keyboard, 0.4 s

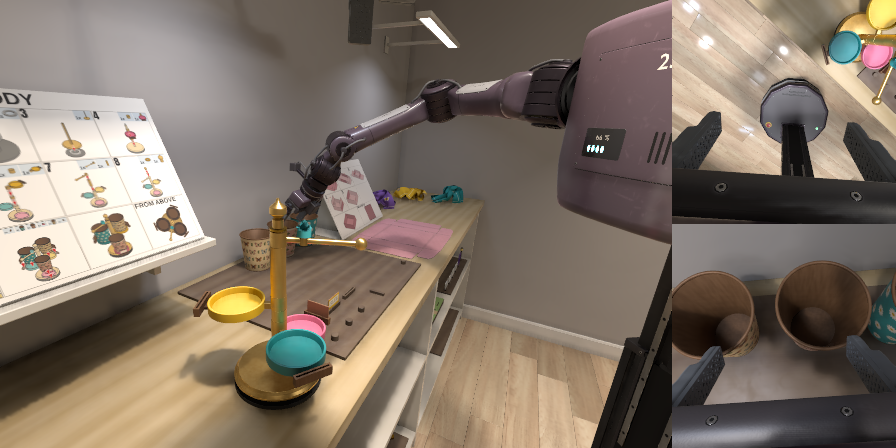R -129 302 998, -51 81 28, 48 0 88, 110. L 25 -78 287, 0 100 0, -12 0 99, 110. Base. Camera 443, 1 29 96, 100 -4 0

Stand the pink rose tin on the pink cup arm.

R> a15 r2 w53 i2 j4
